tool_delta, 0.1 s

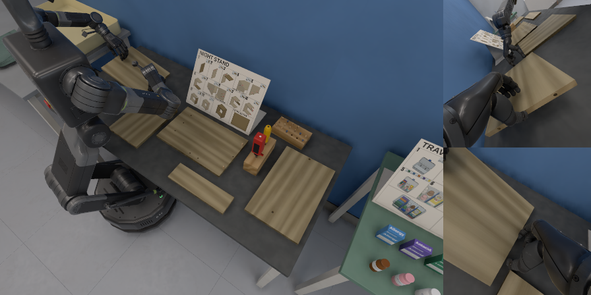R -399 1029 1128, -36 93 -1, 41 17 90, 35, tips 15 14 124, 14 84 126, 6 44 74, -10 40 66, -22 39 60. L -613 951 1310, 12 99 -8, -82 14 56, 46, tips 15 -13 124, 21 -74 125, 4 -74 125, -12 -75 122, -27 -77 109. Base. Camera 1050, 0 83 56, 100 0 0

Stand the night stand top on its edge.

R508498504502502496505t500499500i510509500m500499500r500501500l500500499 L500464463493500501485t504464490i500500500m500500500r500500500l500500500 B500500500
